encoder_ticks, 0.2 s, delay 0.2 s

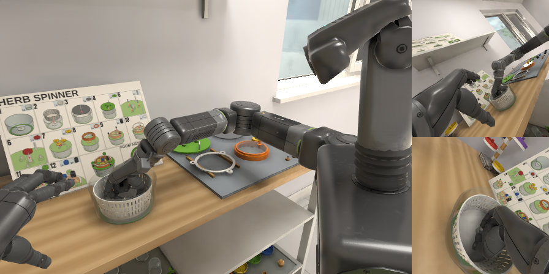R joints 100 38 -86 103 62 -70 54, 575 -100 11, 0 0 -100, 96 27 0, 8, tips 19 30 107, 18 61 108, 6 45 62, -10 43 56, -22 42 51. L joints 122 65 -111 98 7 48 90, 503 158 181, 15 -75 -64, -12 63 -77, 96, tips 15 12 123, 21 -106 124, 4 -106 125, -13 -107 122, -28 -104 102. Torso joints 174. Base. Camera 182 385 467, 30 -86 -40, -94 -34 2
3188,2478,1069,3218,2750,1248,2658,8,19,30,107,18,61,108,6,45,62,-10,43,56,-22,42,51,3437,2789,785,3166,2124,2592,3068,96,15,12,123,21,-106,124,4,-106,125,-13,-107,122,-28,-104,102,174,0,0,2048

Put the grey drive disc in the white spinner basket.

3193,2479,1073,3220,2756,1243,2655,20,18,21,107,17,71,108,6,43,69,-10,41,62,-22,40,56,3437,2789,786,3166,2124,2592,3068,96,15,12,123,21,-106,124,4,-106,125,-13,-107,122,-28,-104,102,174,0,0,2048
